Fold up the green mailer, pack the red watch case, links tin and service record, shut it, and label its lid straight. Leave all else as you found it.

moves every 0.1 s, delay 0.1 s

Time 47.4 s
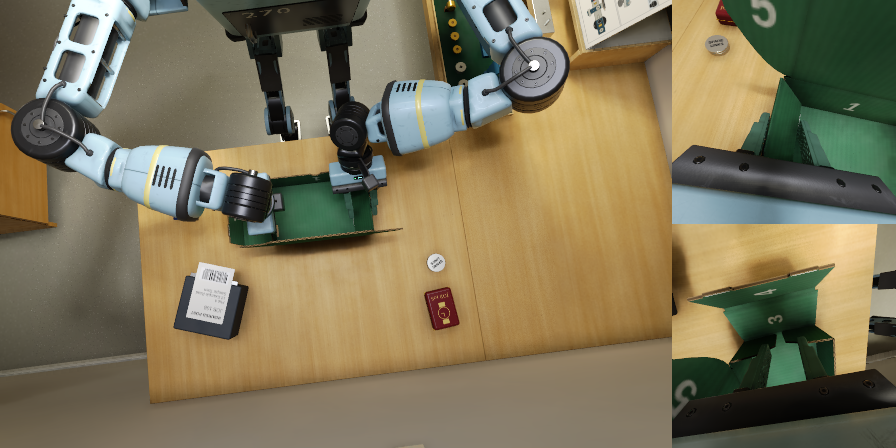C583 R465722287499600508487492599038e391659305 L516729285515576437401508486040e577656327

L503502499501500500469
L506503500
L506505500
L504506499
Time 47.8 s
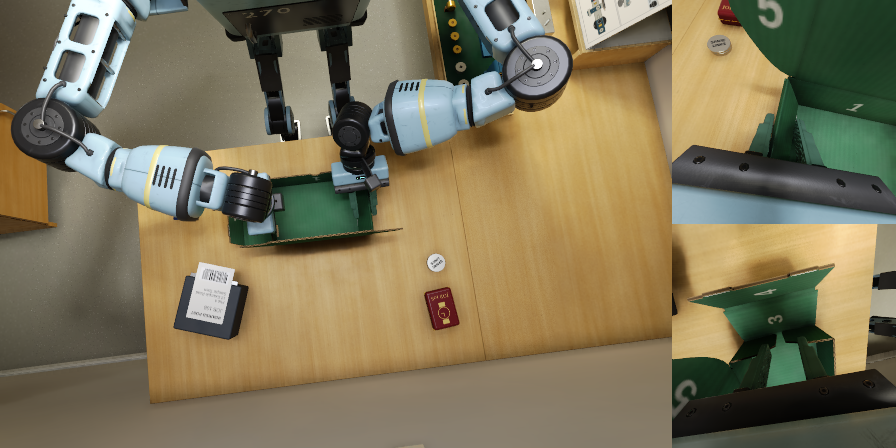C583 R465722287499600508487492599038e391659305 L518729286514576437401507487017e580656329

L501507499
L501507499
hold
L501507499501498497496
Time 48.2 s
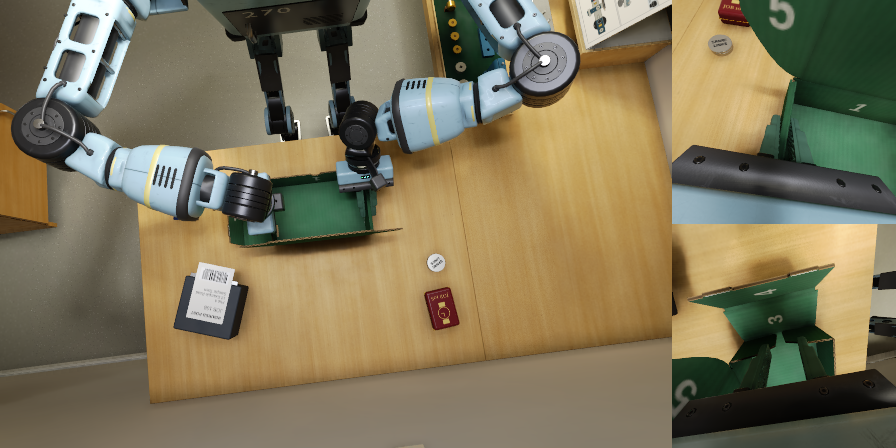C583 R465722287499600508487492599038e391659305 L519730286512576437401506488012e581656330

hold
hold
hold
hold
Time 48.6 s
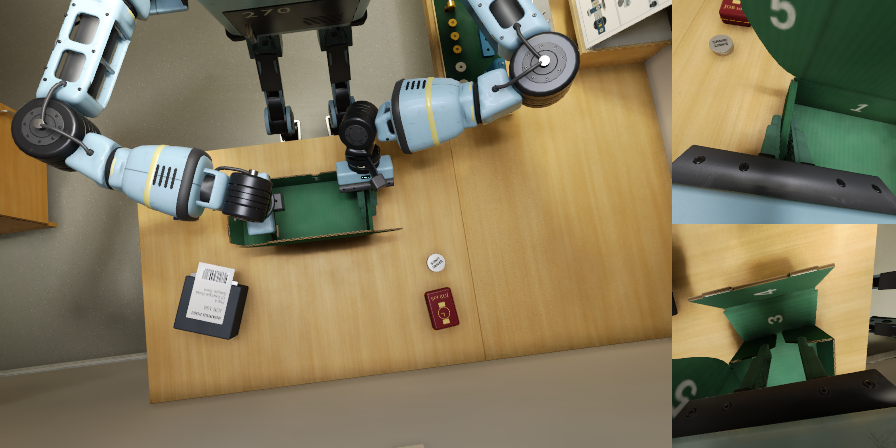C583 R465722287499600508487492599038e391659305 L519730286513576437401507488010e581656329

hold
hold
L500507499
L501513499
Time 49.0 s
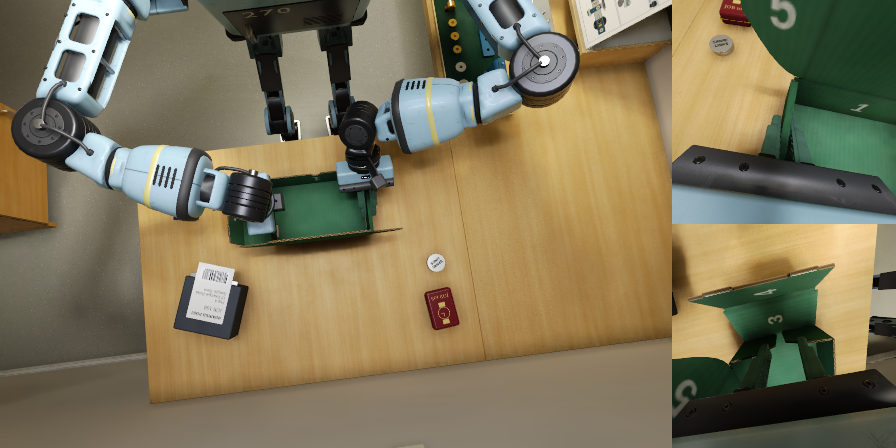C583 R465722287499600508487492599038e391659305 L519730286513576437401507488010e581656329

L502519499
L502524499
L502523499501498497509
L502521499
